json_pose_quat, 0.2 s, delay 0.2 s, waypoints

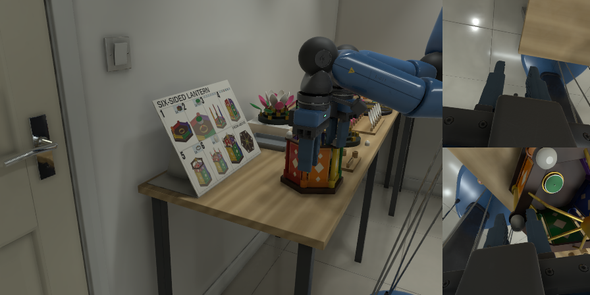R 342 99 160, 0 -1 -100, 87 -50 0, 27. L 336 369 191, 1 0 -100, 0 -100 0, 31. Base. Camera 126 1092 489, 48 -81 -34, -86 -51 0
{"right": {"position": [0.342, 0.099, 0.160], "rotation": [0.002, 0.865, 0.502, -0.002], "gripper": 0.027}, "left": {"position": [0.336, 0.369, 0.191], "rotation": [0.001, -1.000, 0.002, -0.003], "gripper": 0.031}, "base": [0.000, 0.000, 0.000]}

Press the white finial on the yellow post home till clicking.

{"right": {"position": [0.343, 0.098, 0.184], "rotation": [-0.003, 0.865, 0.502, 0.003]}, "left": {"position": [0.337, 0.369, 0.191], "rotation": [0.001, -1.000, 0.005, -0.003]}}
